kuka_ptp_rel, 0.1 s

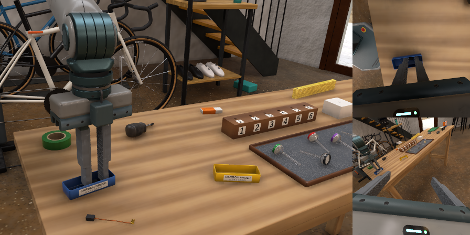R joints 57 16 -20 87 -89 88 -13, 685 -13 194, 4 92 -40, 90 -20 -38, 128. L joints -22 106 13 137 93 -72 9, 375 418 19, 0 0 -100, 68 74 0, 21. Torso joints 561. Camera 594 -106 388, -13 91 -40, 98 17 6

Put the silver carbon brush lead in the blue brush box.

L: PTP_REL {A1 0.46, A2 0.05, A3 0.06, A4 -0.02, A5 0.45, A6 -0.29, A7 -0.12}
L: GRIP(27.4)
